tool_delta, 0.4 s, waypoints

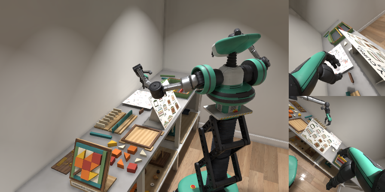R 622 563 1923, 1 100 -1, -95 1 32, 96, tips 15 -12 123, 21 106 124, 4 106 125, -13 107 122, -28 104 102. L 1 813 1875, 0 100 0, -41 0 -91, 22, tips 15 -28 125, 24 -65 126, 6 -65 125, -10 -41 66, -22 -40 59. Base. Camera 1089, 0 43 90, 100 0 0

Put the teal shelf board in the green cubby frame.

R500500500t500500500i500500500m500500500r500500500l500500500 L467563548501500447501t500500500i500500500r500500499l500500499 B500500500
